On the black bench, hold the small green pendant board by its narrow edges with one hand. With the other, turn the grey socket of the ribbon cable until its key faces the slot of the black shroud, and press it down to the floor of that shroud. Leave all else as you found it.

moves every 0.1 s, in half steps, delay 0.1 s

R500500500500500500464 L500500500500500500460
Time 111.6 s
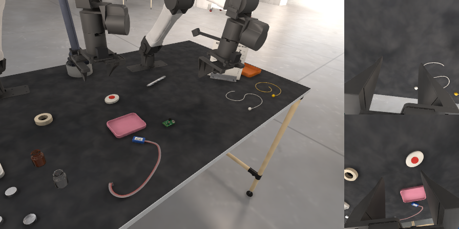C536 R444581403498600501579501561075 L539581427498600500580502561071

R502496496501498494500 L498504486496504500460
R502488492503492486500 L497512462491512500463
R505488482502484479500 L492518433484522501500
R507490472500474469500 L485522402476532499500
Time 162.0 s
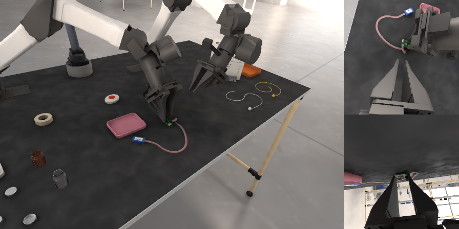C536 R504604381546573449571504570024 L521577392462581455434511574014

R507470495505450498500
R508470497505444498500
R509470500504440497500
R508470502504438497500
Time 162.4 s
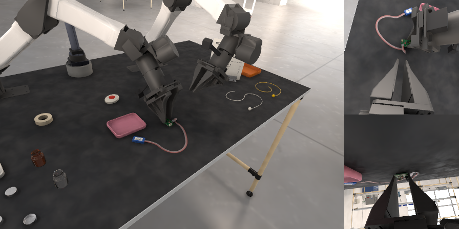C536 R504604380552575460558503581024 L521577392462581455434511574014

R510470503502438496500
R509470505503436495500
R508470506501436494500
R508470506502436492500
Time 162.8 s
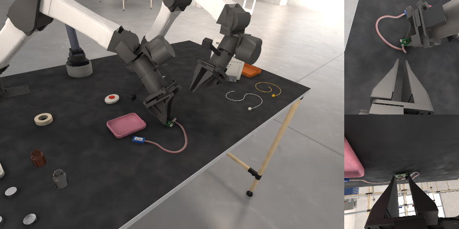C536 R504604379559576474537503593024 L521577392462581455434511574014

R507470508502436492500
R507472508502436492500
R506482510503436495500
R506494510504436497500
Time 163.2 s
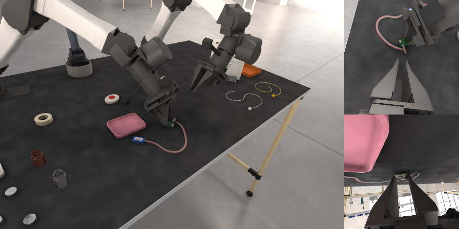C536 R505604378564576490514502599024 L521577392462581455434511574014

R503508511504436500500
R501520512505436503500
R500524509505436503500
R494534508505438503500
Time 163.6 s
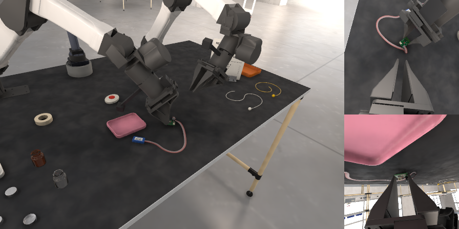C536 R506602379566575507488501599024 L521577392462581455434511574014

R487536507507438504500
R483530507508438502500
R487520507507438499500
R482524509506440501500
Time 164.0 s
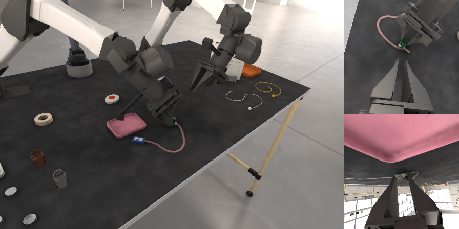C536 R507603378563574524465500593024 L521577392462581455434511574014

R483524511506448501500
R483524511508458502500
R483522511508470502500
hold
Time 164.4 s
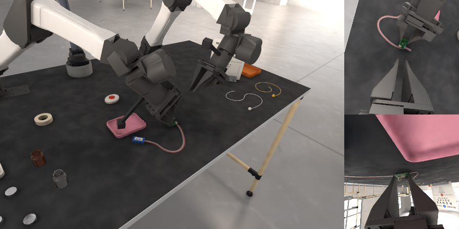C536 R506603378558572538445501583024 L521577392462581455434511574014

hold
hold
hold
hold
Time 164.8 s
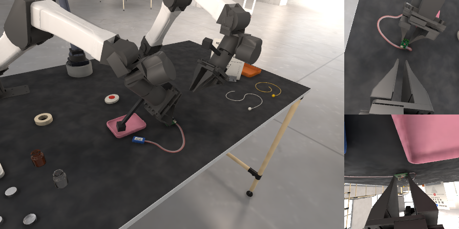C536 R505603379557572541441500581024 L521577392462581455434511574014

R487518503502496505500
R484510501501496503500
R480504499501498503500
R479498498499498502500
R481494497
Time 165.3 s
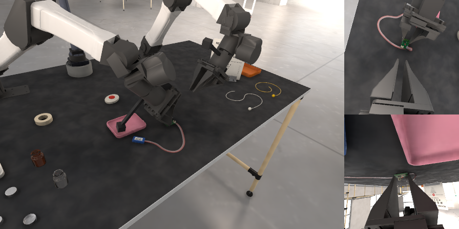C536 R505603379557571541441500581024 L521577392462581455434511574014

hold
hold
R489496503
R495500504498500504516
hold
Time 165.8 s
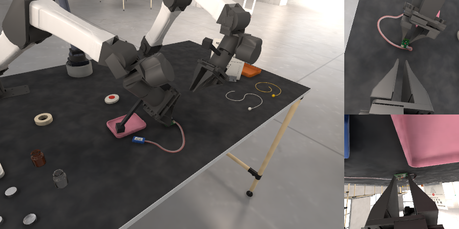C536 R505603379557571541441501580024 L521577392462581455434511574014

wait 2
R496494498499500502500
R502466492498500495500
R506434485497500489500 L498466499492502498540
R502412483497500487500 L498466499492502498540
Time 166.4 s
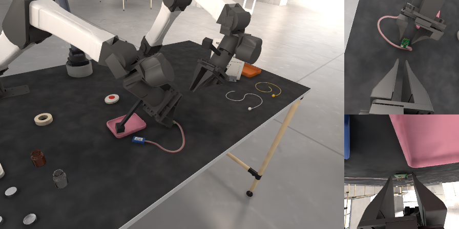C536 R505603379557571541441501581040 L521577392462581455434511574018

R493394483497498487535 L498466499492502498540
R475380478499498488500 L499466497490502497523
R456372468500498491500 L499466497
R440368463501498494500
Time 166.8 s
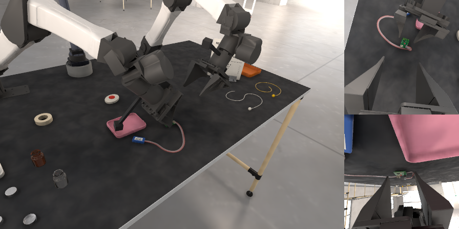C536 R502596377558571541441501581075 L521577392462581455434511574075

R430374462
R430398471
R436424485504496502500
R451452500
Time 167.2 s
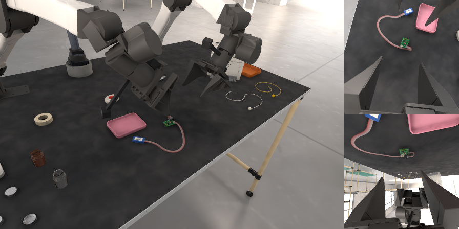C536 R497582371560569539442504582075 L521577392462581455434511574075

hold
hold
R482486509
hold
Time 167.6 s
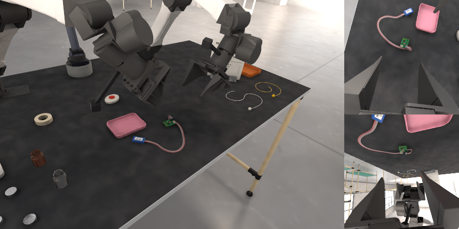C536 R493580370559570540442502581075 L521577392462581455434511574075

hold
hold
hold
hold
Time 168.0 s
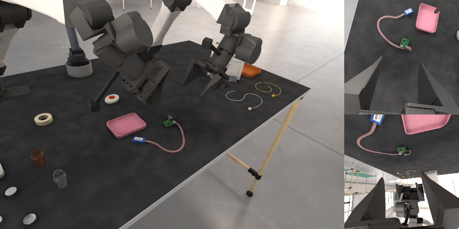C536 R493580371558570541441502581075 L521577392462581455434511574075

hold
hold
hold
hold
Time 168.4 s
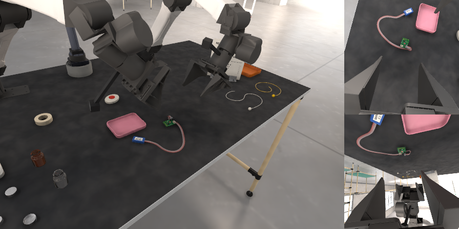C536 R493580371558570541441502581075 L521577392462581455434511574075

done
